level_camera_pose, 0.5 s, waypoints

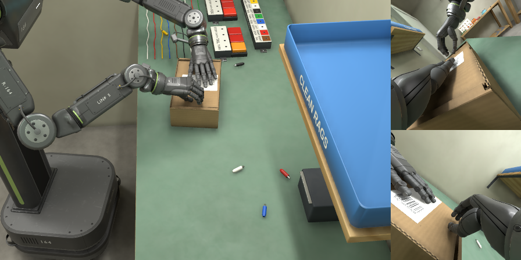R -6 882 973, 47 88 10, 88 -47 2, 14, tips 13 29 103, 18 56 105, 4 55 105, -11 56 102, -23 58 92. L 9 938 1116, 6 93 -35, -13 36 92, 25, tips 47 -87 62, 22 -120 81, 3 -129 85, -15 -122 82, -34 -105 70. Base. Camera 1835, 0 72 69, 100 0 0
R498721493547588510588453502014t500500500i500500500m500500500r500500500l500500500 L502734529506593465487536592025t500500500i500500500m500500500r500500500l500500500 B500500500

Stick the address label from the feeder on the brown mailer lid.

R499722493547588510588453501028t498486503i500499500m500499500 L498733530503598480487520597009i500503503m502509510r502506506
